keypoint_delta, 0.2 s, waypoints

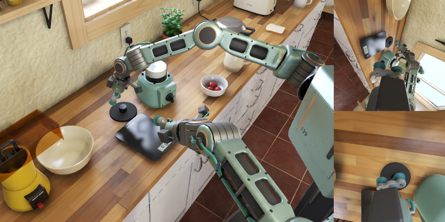R -201 832 931, -31 95 2, 25 6 97, 40. L -2 645 598, -51 58 64, -37 -82 44, 40. Camera 908, 2 69 72, 100 -2 0

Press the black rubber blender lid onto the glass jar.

R487508508524510503518503504 L500500500
